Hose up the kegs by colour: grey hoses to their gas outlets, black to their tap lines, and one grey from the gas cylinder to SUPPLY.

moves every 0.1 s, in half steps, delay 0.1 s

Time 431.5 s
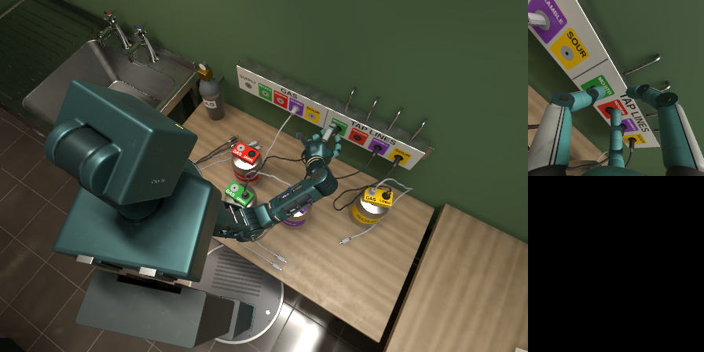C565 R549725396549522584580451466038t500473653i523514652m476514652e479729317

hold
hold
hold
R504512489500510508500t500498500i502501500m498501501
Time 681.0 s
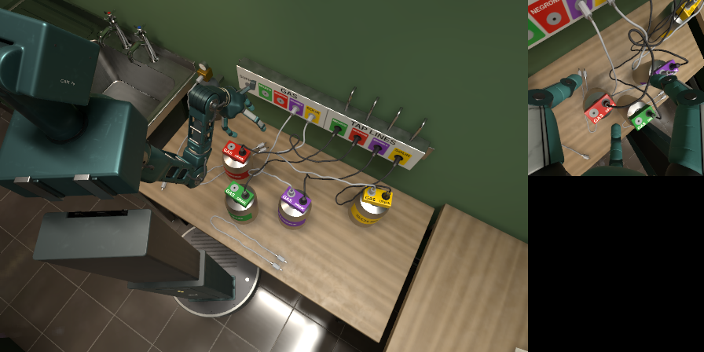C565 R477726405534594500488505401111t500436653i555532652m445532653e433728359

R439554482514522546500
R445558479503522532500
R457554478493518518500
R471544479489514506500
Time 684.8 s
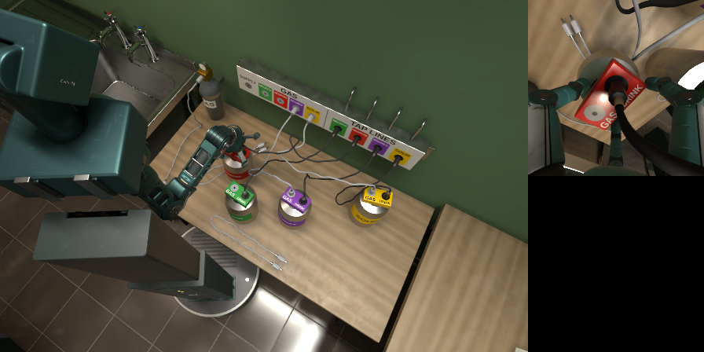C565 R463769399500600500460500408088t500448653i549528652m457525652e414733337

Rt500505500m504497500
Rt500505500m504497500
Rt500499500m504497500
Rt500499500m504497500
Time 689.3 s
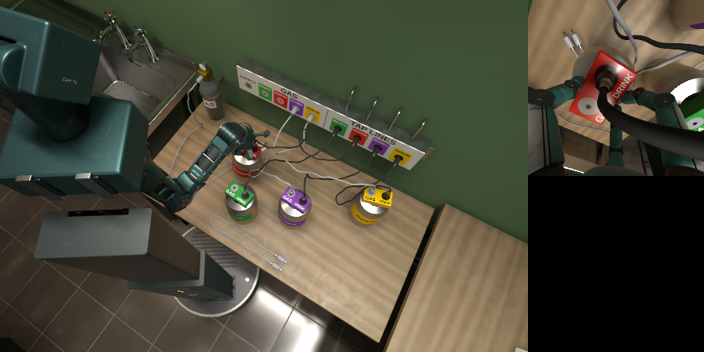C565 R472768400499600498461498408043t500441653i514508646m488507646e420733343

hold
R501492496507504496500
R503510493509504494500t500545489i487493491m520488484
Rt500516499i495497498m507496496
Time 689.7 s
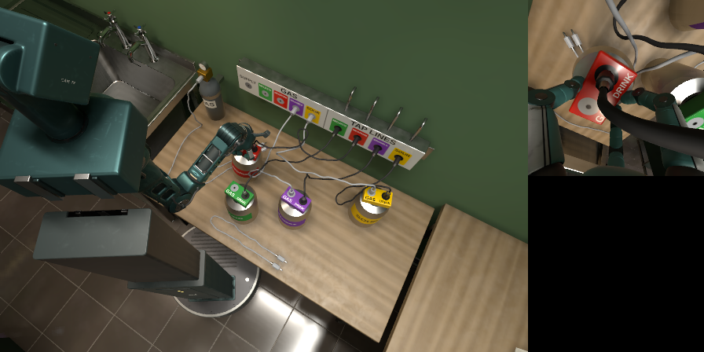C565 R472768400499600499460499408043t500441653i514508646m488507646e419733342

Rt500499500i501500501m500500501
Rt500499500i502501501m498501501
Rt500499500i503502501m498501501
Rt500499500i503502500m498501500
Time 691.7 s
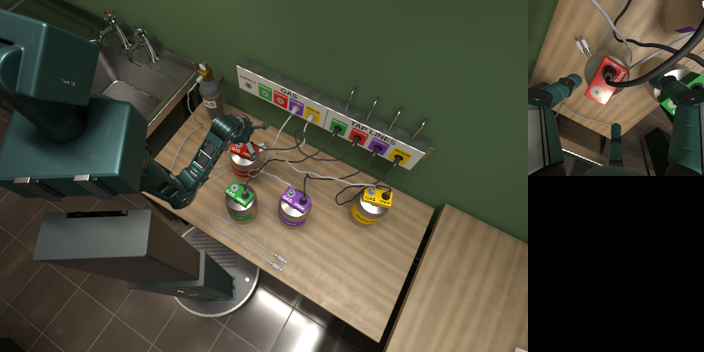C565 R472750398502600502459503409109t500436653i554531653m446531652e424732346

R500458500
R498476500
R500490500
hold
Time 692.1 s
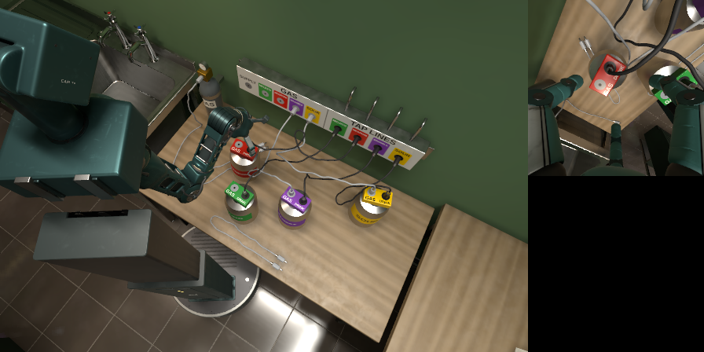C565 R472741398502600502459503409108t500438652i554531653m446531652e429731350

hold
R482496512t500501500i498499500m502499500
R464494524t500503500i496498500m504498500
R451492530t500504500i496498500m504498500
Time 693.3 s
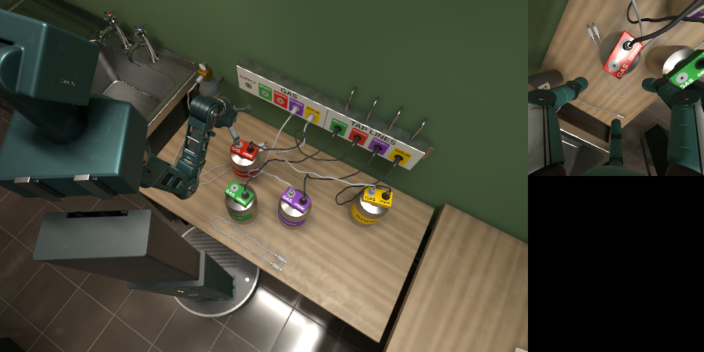C565 R459739406503600502461502408088t500445652i545526652m456525652e425731353

Rt500505500i496498500m504498500
Rt500505500i496497500m504498500
Rt500505500i496497500m504498500
Rt500505500i496497500m504498500
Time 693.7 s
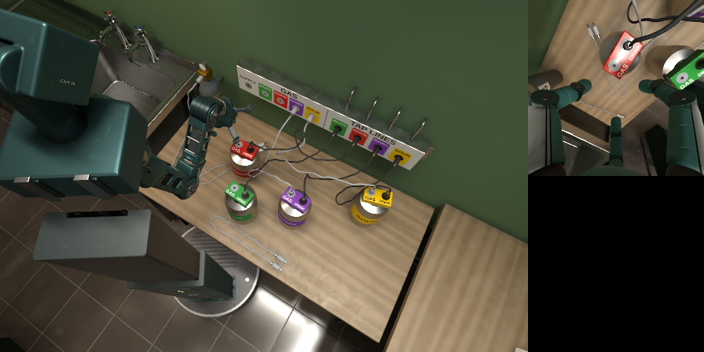C565 R459739406503600502461502408076t500452652i540523653m461522652e425731353

Rt500505500i496497500m504497500
Rt500505500i496497500m504497500
Rt500505500i495497500m504497500
Rt500505500i495497500m504497500
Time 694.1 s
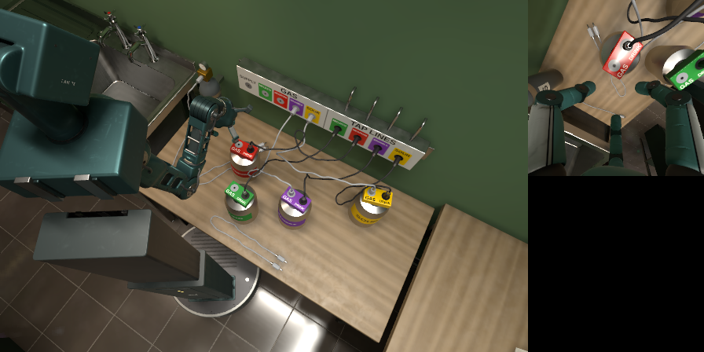C565 R459739406502600502461502408065t500458652i535520653m465520653e425731353

Rt500505500i495497500m504497500
Rt500505500i495497500m504497500
Rt500505500i495497500m504497500
Rt500505500i495497500m504497500
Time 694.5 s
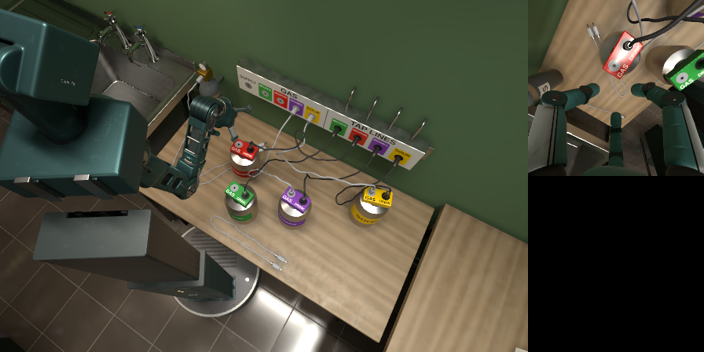C565 R459739406502600502461502408053t500464652i529517653m470517653e425731353

Rt500505500i495497500m504497500
Rt500505500i495497500m504497500
Rt500505500i495497500m504497500
Rt500505500i495497500m504497500
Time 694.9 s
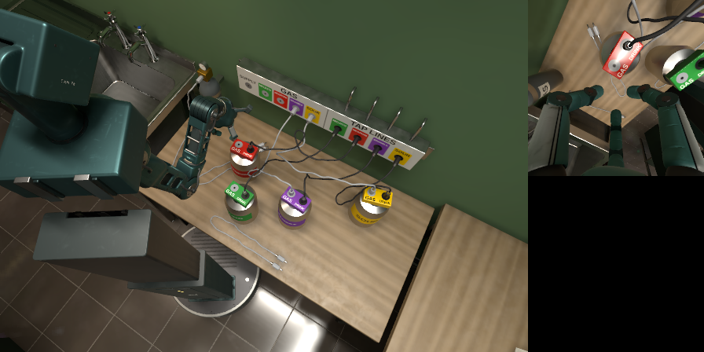C565 R459739406502600502461502408040t500471652i523513653m476514653e425731353

Rt500505500i495497500m504497500
Rt500505500i495497500m504497500
Rt500505500i495497500m505497500
Rt500505500i495497500m505497500
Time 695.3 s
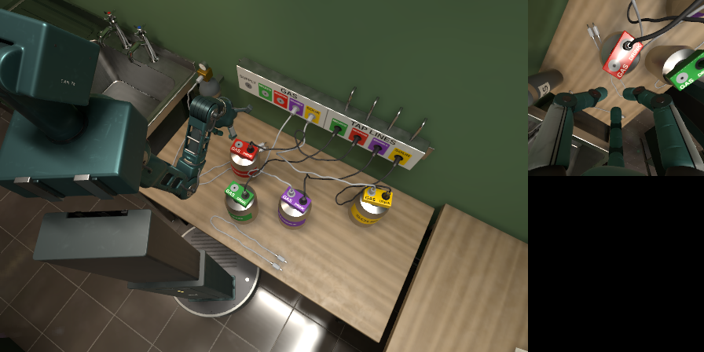C565 R459739406502600502461502408027t500477652i517510653m481511653e425731353

Rt500505500i495497500m505497500
Rt500505500i495497500m505497500
Rt500505500i495497500m505497500
Rt500505500i495497500m505497500
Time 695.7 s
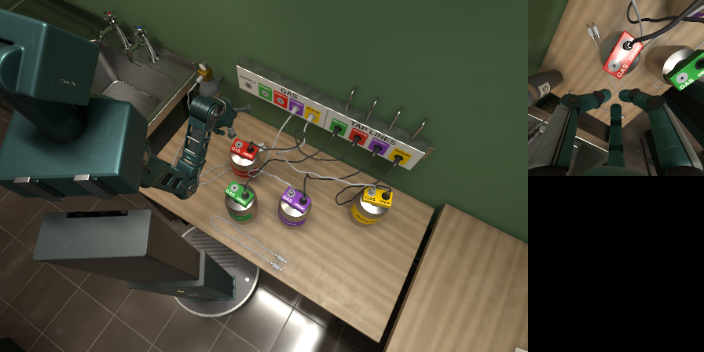C565 R459739406502600502461502408014t500484652i512507653m486508653e425731353

Rt500505500i495497500m505497500
Rt500505500i495497499m505497499
R496506501498494500500t500505500m505497499
R487516499493482497500t500505500
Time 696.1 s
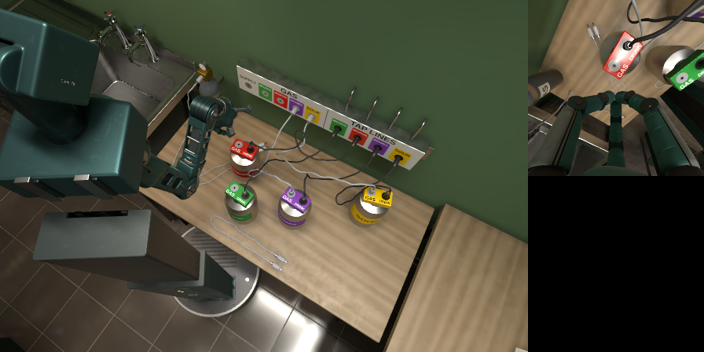C565 R459739406502600502461502408002t500490653i506504653m492505653e425731353

R476532495486464493500t500502499i496497498m503498498
R465548491480446490500t500505497i493496496m506496496
R459560490475434489500
R455566489473428487500m506496497
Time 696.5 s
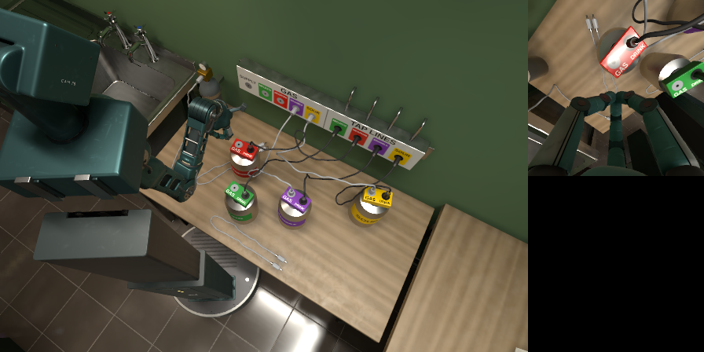C565 R455745405507600494483495402000t500492653i506504653m493504653e422732350

R454568487473424487500
R454568485475424489500t500504498
R456566485476424491500
R454568485476424491500
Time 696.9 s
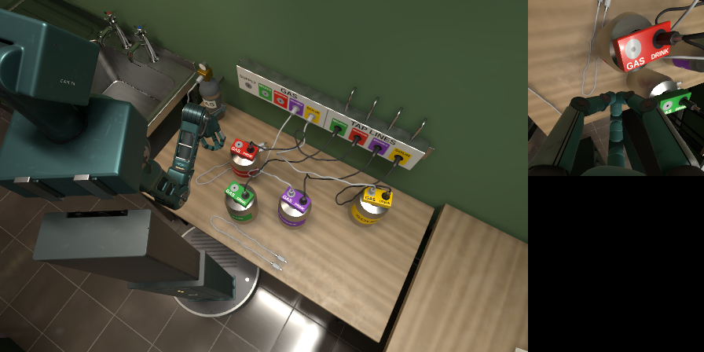C565 R445760402525595482539473412000t500492653i506504653m493504653e416733342

R454568485476422491500
R456568485476422491500
R456566485476424491500
R458566484476424493500m505497497
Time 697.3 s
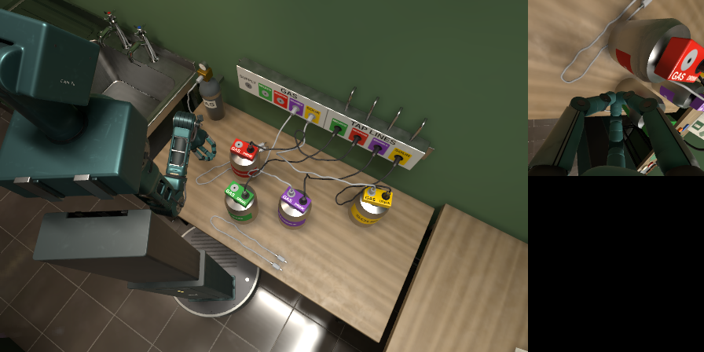C565 R437773399540590484572458445000t500492653i506504653m493504653e414733337

R458566482476422495500
R458566482476422495500
R458566482476424495500
R458564482476426495500i494497497
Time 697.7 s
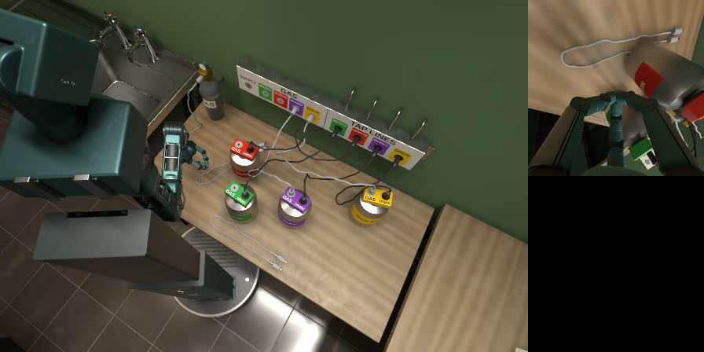C565 R429786396552585494585448498000t500492653i506504653m493504653e414733333

R460560484478428494500
R464556485481432496500
R471548486483442497500t500503498
R477538488485454499500
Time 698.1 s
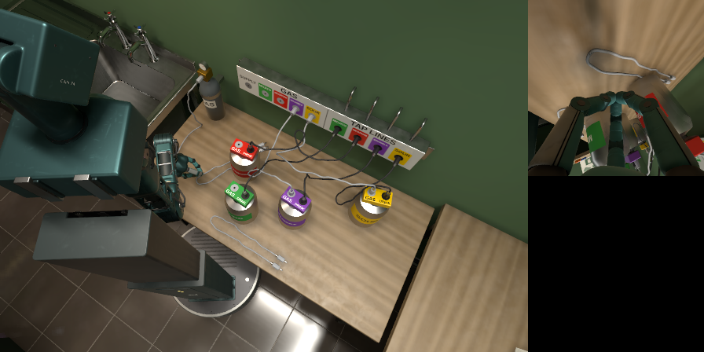C565 R421799393555583509570448548000t500492653i506504653m493504653e416733332

R484524493490468500500
R489514498494482499500
R494508499498492500500
hold
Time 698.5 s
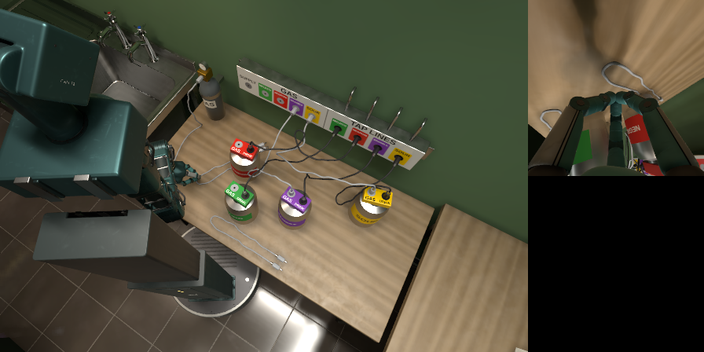C565 R417805391553583516555452568000t500491652i506504653m493504653e416733333

Rm504497497
hold
Ri495497496
hold
Ri495497497
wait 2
R507488505502514502500t500499500i499499499m500500499
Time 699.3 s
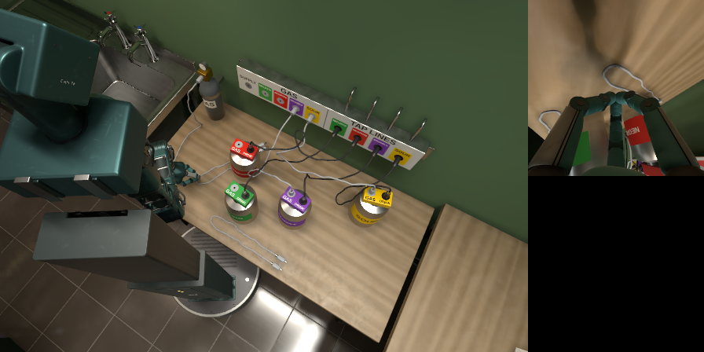C565 R417805391553583516555452568000t500492652i506504653m493504652e416733333

R512474510507528503500t500479503i518510503m482511503
R520458516513546503500t500458503i541524502m459524503
R524448519517560505500t500451499i548527499m454527499
R532438524518570507500t500465497m467519497
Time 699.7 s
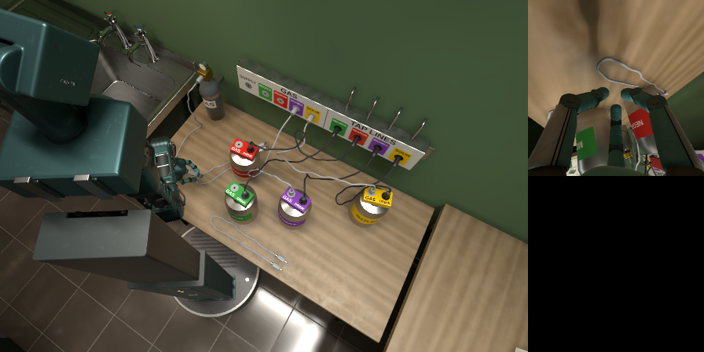C565 R419800393554584511567450555040t500470656i523513656m476514656e416733333

R532434524520572508500t500483497
R534432526520574510500i506503498m495503498
R536432525520574510500
R538430525520574510500
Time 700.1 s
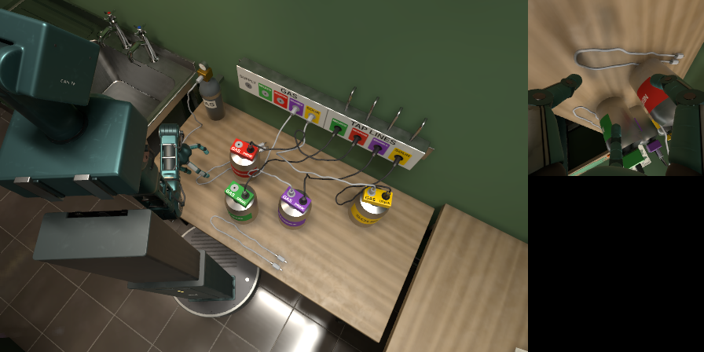C565 R425787397550587495587451508113t500435653i556533653m444532653e414733335

R537432523522572510500
R537430523522572510500i499499500m501500500
R537432523523572512500
R541432522522572516500
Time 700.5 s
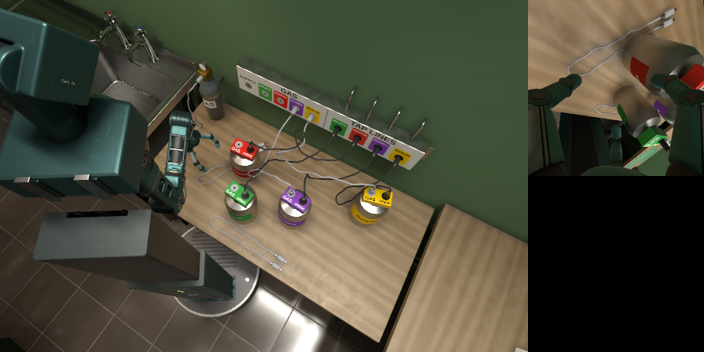C565 R432773402537592486581461456113t500435652i556533652m444532652e415733340

R543434522522570518500
R547434519522570518500
R546434517522570518500
R548436513522570518500t500501500
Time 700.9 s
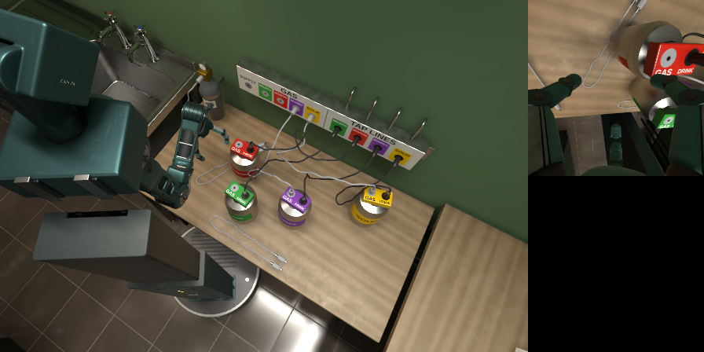C565 R442758407515598488546482413113t500435652i556532652m444532652e419732348

R545438511522568516500
R542450506517560513500
R541462500512550508500
R545478491507540505500
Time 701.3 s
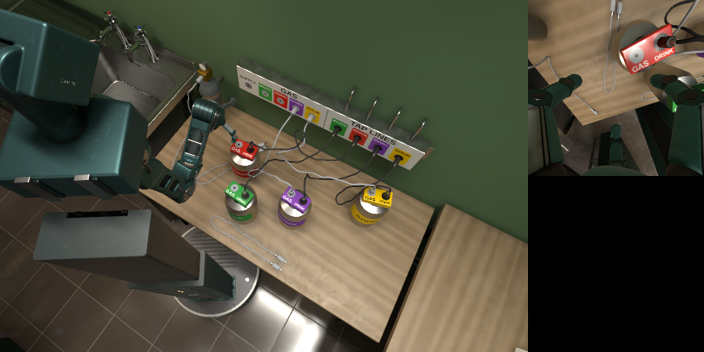C565 R450747409502600497508497400112t500436652i556532652m444532652e423732351

R550490484502536502500
R553496479500534500500
R553496479498532498500
R547498480498528498500
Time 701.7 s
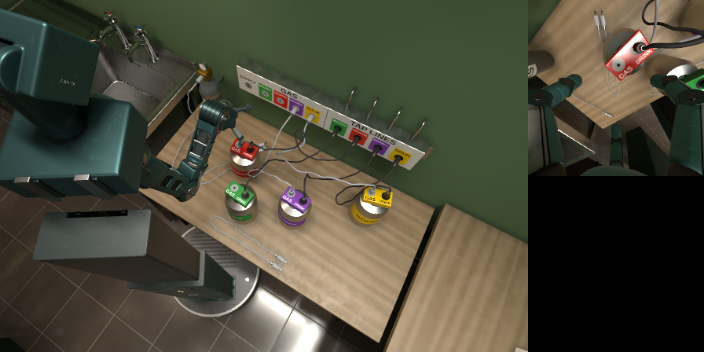C565 R459744406499600501480500402112t500436652i556532652m444532652e426731352

R538498484500524498500
R525498491500516498500
R515498495500510500500
hold
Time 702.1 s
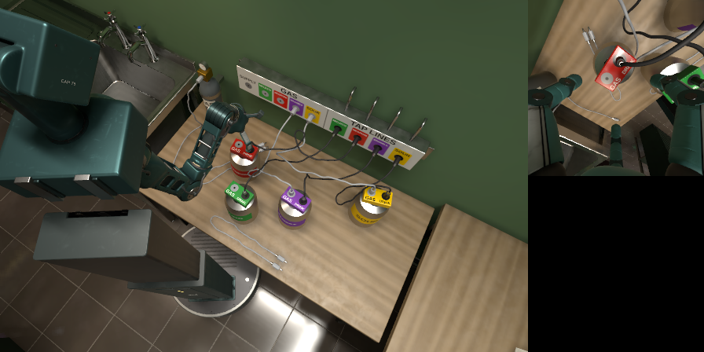C565 R468743403499600500463500407112t500436652i556532652m444532652e428731352

hold
R500500500
hold
hold
R502520500
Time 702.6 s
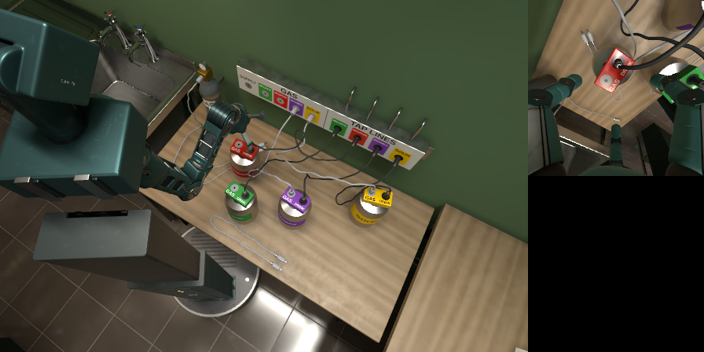C565 R469743403499600500462500407112t500436652i556532652m444532652e428731352

R502538500500502500500
R504552497500504500500
R504554499500504498500
R504556499500504500500
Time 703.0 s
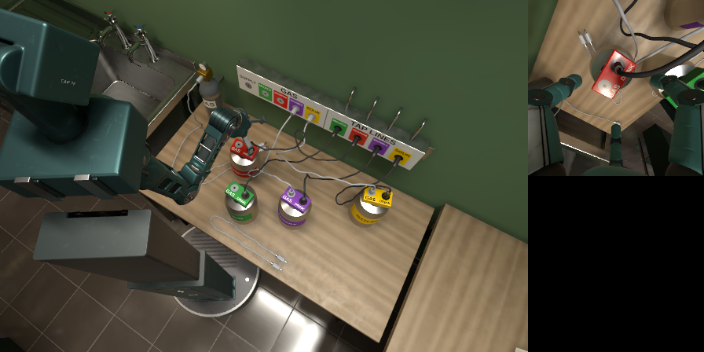C565 R469751403499600500461500408112t500436652i556532652m444532652e425732349

R504556499500504500500
R506556499
R504556499500504500500
R504550499
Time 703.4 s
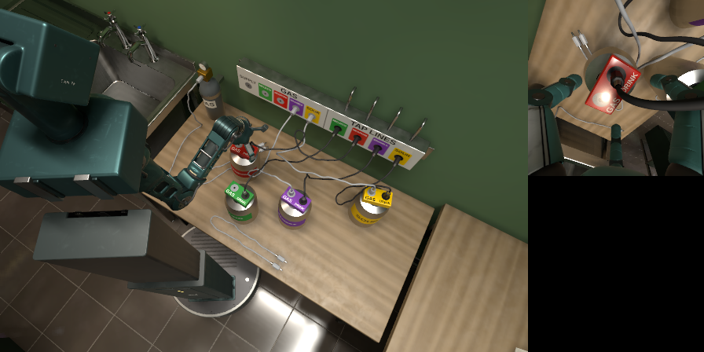C565 R470763402499600500459499409112t500436652i556532652m444532652e421733345

R502542500
R502524500
hold
R500500500500502498500
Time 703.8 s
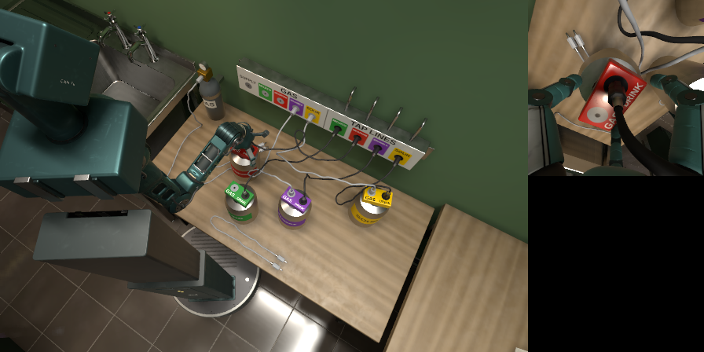C565 R471770402499600500457499410112t500436652i556532652m444532652e419733343

Rt500502500i497498500m503498500
Rt500504500i495497500m505497500
Rt500504500m505497500
Rt500503500i495497500m505497500
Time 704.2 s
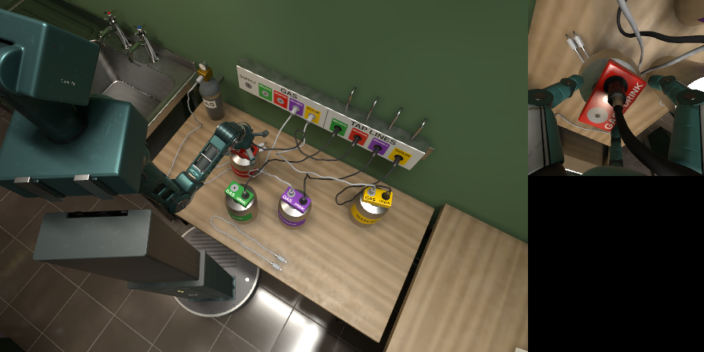C565 R471770402500600500457500410105t500439652i552530652m448530652e419733342

Rt500502500i495497500m505497500
Rt500502500i495497500m505497500
Rt500503500i495497500m505497500
Rt500504500i495497500m505497500
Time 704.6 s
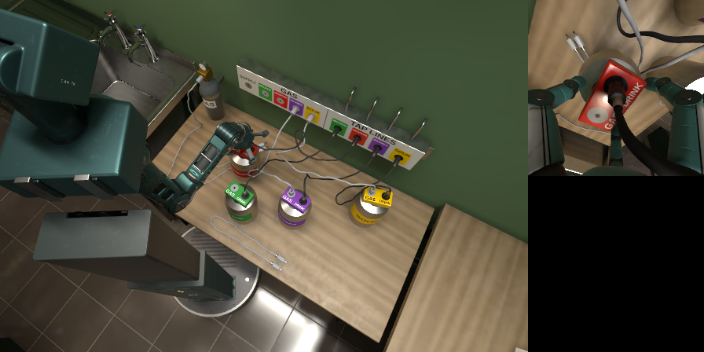C565 R471770402500600500457500410094t500442652i547527652m453527652e419733342

Rt500504500i496497500m505497500
Rt500504500i496497500m504497500
Rt500505500i496498500m504498500
Rt500505500i496498500m499500500
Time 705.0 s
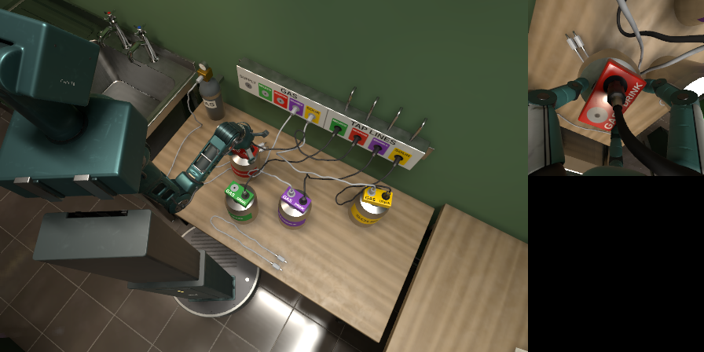C565 R471770402500600500457499410084t500447652i542524652m458524652e419733342

Rt500505500i496498500
Rt500505500i496498500
Rt500505500i496497500
Rt500505500
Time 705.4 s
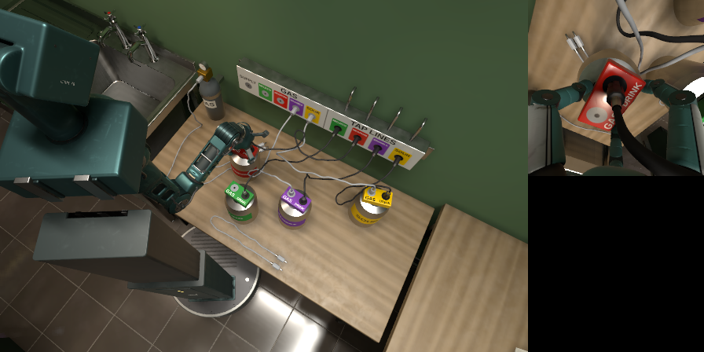C565 R471770402500600500456500410079t500453653i541523653m457525652e419733342

Rt500499500
Rt500499500i496497500
hold
Rt500501500i499499500m501499501
Rt500520495i476486492m524486494
Rt500538486i455474477m545474479
Rt500549476i446469460m554469463
Rt500553474i455474467m544474469
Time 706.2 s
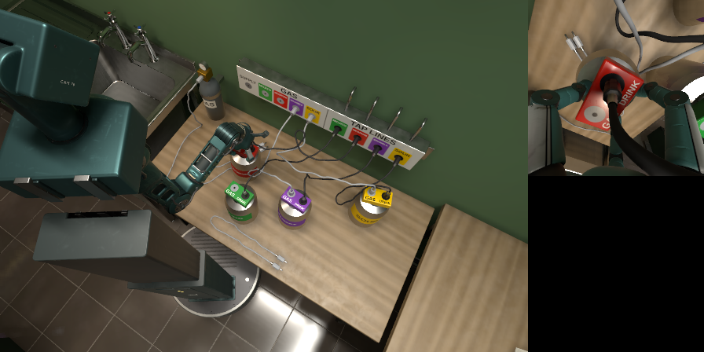C565 R471770402500600499456499410059t500450652i527516650m472516649e419733342

Rt500555476i466479476m534479477
Ri479484485m521483485
Ri482484487m518484487
Ri483483487m517483487
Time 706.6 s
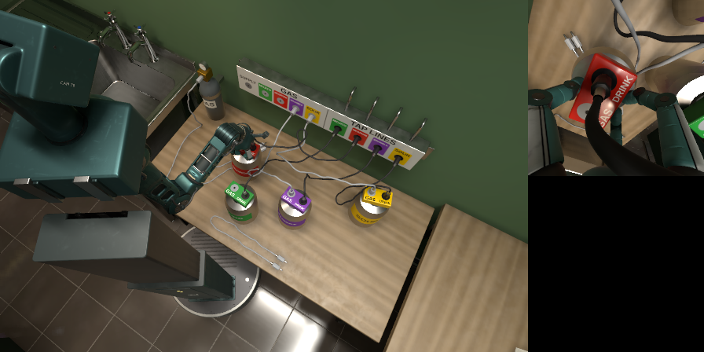C565 R471770401500600499456499410045t500442651i515508645m484509646e419733342

R500496510i485482488m516481487
R500486510i486480487m515480486
R500474510t500561476i486479487m514479486
R504462507i487478486m513478485
R507454503i472484475m528484476
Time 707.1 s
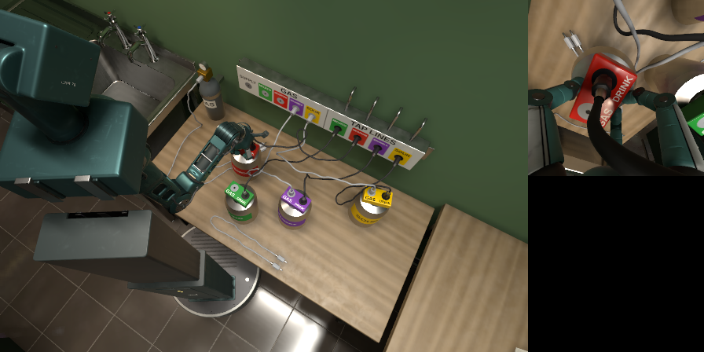C565 R470769401499600498456497410045t500442651i514508646m484509646e419733343

R514456489507500496500
R518466476
R518462468i475485477m524486479
R516470470
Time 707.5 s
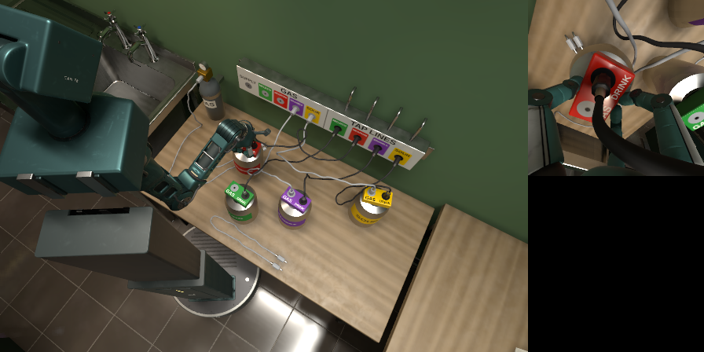C565 R473766400498600498457498410040t500439652i510506644m490506644e421733344

R510486482i479488479m520488481
R499510484t500549475i476486478m522487481
R494544493t500517495i473484476m525485479
R498544498t500477516i515508512m485509513
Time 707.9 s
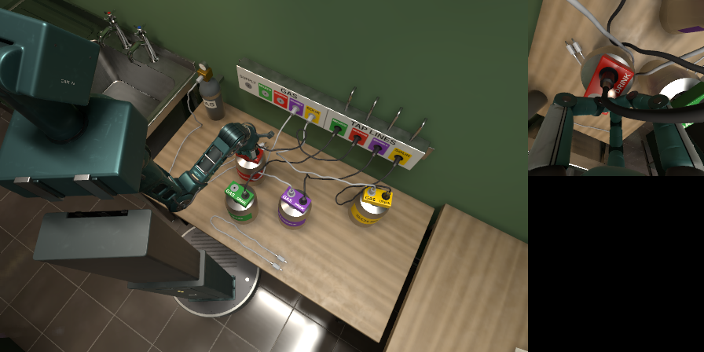C565 R475764396500600501457500410000t500494637i505503641m495503640e420733342

R498526500t500482513i510506510m489507511
R502502500t500490510m491505509
Rt500497507i506504507m494504507
Rt500503505i504502505m496502505
